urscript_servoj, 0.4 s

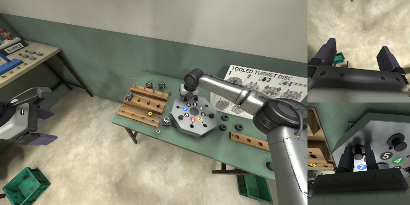R joints 88 31 -99 75 92 -81 48, 625 -204 99, -2 0 -100, -8 -100 0, 27. L joints 93 83 -70 129 107 -95 -8, 361 358 296, 11 -18 -98, -84 -54 0, 94. Torso joints 295. Base. Head 0 55. Camera 232 0 627, 57 0 -82, 0 -100 0
servoj([1.5302, 0.5478, -1.7236, 1.3110, 1.5974, -1.4068, 0.8464]) # right
rq_move(181) # right
servoj([1.6193, 1.4407, -1.2221, 2.2565, 1.8665, -1.6646, -0.1367]) # left
rq_move(0) # left
set_torso([0.295])
set_base([0.000, 0.000, 0.0000])
set_head([-0.0018, 0.9679])

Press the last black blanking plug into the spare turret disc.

servoj([1.5772, 0.5651, -1.7201, 1.3843, 1.6202, -1.4298, 0.8628]) # right
servoj([1.6137, 1.4421, -1.2170, 2.2576, 1.8659, -1.6647, -0.1371]) # left
set_head([-0.0042, 0.9686])
